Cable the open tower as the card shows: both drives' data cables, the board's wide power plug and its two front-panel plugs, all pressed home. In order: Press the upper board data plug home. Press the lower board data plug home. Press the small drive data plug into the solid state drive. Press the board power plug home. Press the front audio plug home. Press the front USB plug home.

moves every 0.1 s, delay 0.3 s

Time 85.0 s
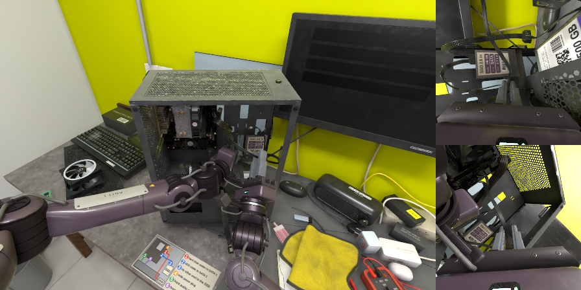C537 R531589363521456587546426451014e572624255 L520614391548527584480596481006e418578299 E500538

R496507484500499502500 L496496491500500492500
R496508484499497505510 L494495488498500489500
R497508488499494508500 L494495486496501487500
R498507493498492511500 L495497486494501487500
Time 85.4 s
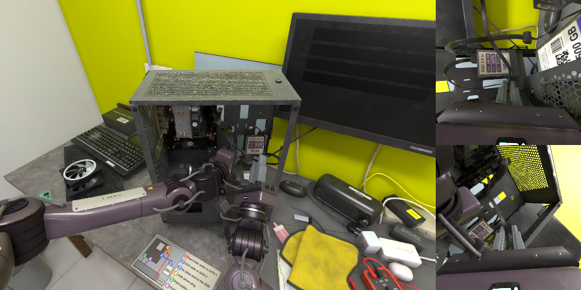C537 R530592359521456587547426452014e573624251 L519614389549524584486597481006e416579298 E500538

R499506497497491513500 L496498488491501488500
R499506498497490514500 L497499489489502488500
R499506498497490514500 L498499490488503488500
R498505499497490514500 L498499490487503489500
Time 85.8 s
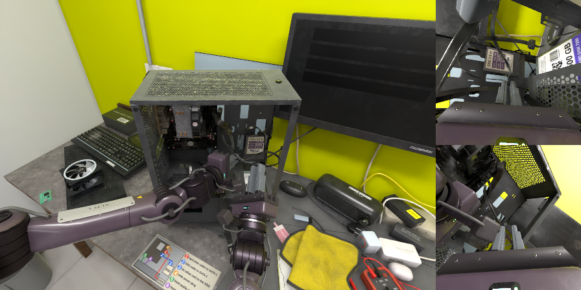C537 R529595356517462591563433460024e575625247 L517612383555522581504596472006e411582294 E500538

R498505499497489515500 L497498490487502489500
R498506498496489515500 L498499490487502488500e493498496
R498505498496490514500 L498499490487503488500
R499505498497490514500 L498498490487503489500
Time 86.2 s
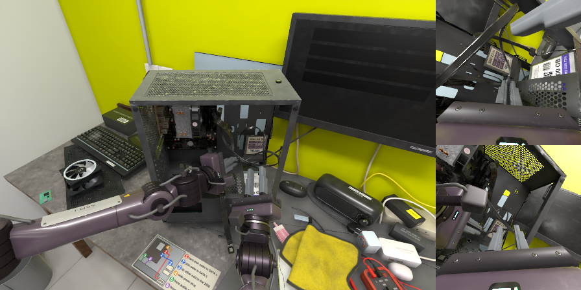C537 R528598355510470595582448475024e579625243 L515612379562526574519586453006e406583291 E500538

R498505498497490515500 L498499490487503489500
R498505498497490514500 L499498490487502488500
R498505498497489514500 L498498490487502489500
R498505498497489514500 L497498490488503489500
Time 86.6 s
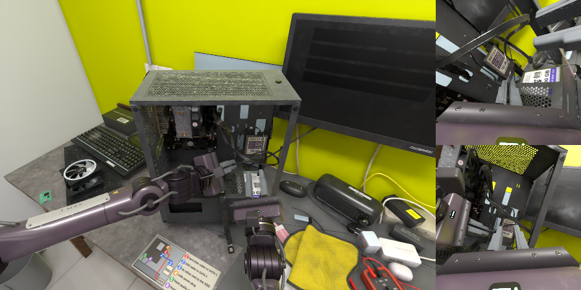C537 R527601355501476597594467491024e583623240 L514612375569529566531571436006e403582288 E500538

R497505498497490515500 L498497490488503488500
R497505498497490515500 L497498490487502488500
R498504497497489514500 L497498490487502489500
R498504497497489514500 L498498491489502490500
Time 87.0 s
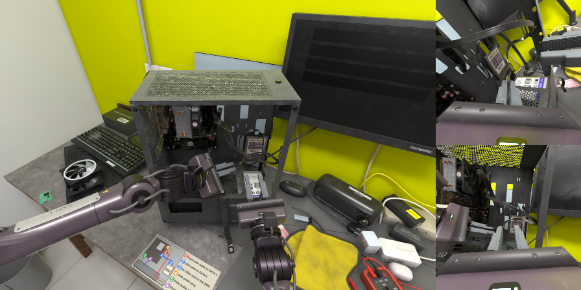C537 R526603355490480598599489507024e588622237 L513611371576528558539550423006e400583286 E500538

R498504497497490514500 L499498493492502492500
R498504498497490514500 L499499495494501495500
R497504498497489515500 L499498497497500497500
R497504497496489515500
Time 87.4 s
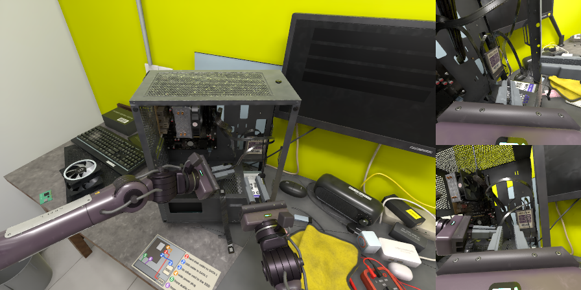C537 R525606354479482596597511523024e594619235 L512611368582526551543530415006e398585283 E500538

R498504497497490514500
R498504497497490514500
R498504497497489514500
R497503498497490514500
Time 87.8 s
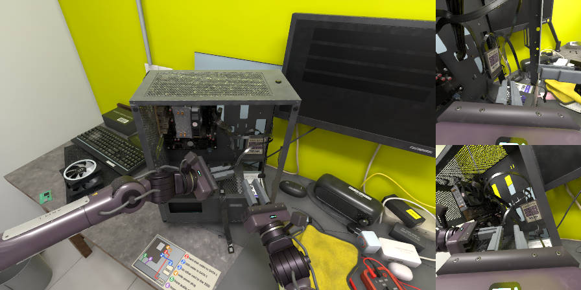C537 R523608353468480593587534537024e598617234 L512611367583525550544527414006e398585283 E500538

R497502499497491513500
R496500502498492511500
R494498507499494507500
R493497510499497504500
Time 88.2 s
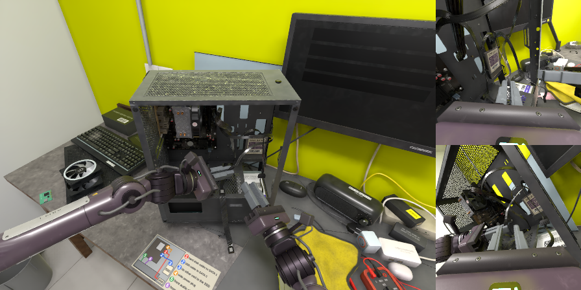C537 R522609353459477588571553547024e599616234 L512611367583525550544527414006e398585283 E500538

R494497510
R496497507
R498498503e500500508
hold
